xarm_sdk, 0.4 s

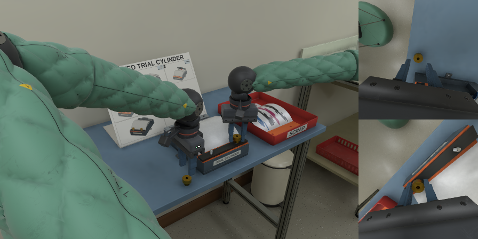R 664 -270 79, -1 1 -100, 59 81 0, 29. L 659 -48 68, 0 0 -100, 99 -10 0, 41. Base. Camera 150 355 597, 70 -52 -49, -60 -80 -2
right.set_servo_cartesian([664.3, -269.7, 79.0, 180.0, -0.6, 144.1])
right.set_gripper_position(224)
left.set_servo_cartesian([659.2, -48.0, 68.2, -180.0, 0.0, 84.1])
left.set_gripper_position(313)
base.move(0.0, 0.0, 0.0)

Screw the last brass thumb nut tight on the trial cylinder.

right.set_servo_cartesian([664.5, -268.9, 79.3, 180.3, -0.4, 93.2])
right.set_gripper_position(116)
left.set_servo_cartesian([659.0, -47.7, 68.4, -180.0, 0.1, 84.1])
base.move(0.0, 0.1, 0.0)
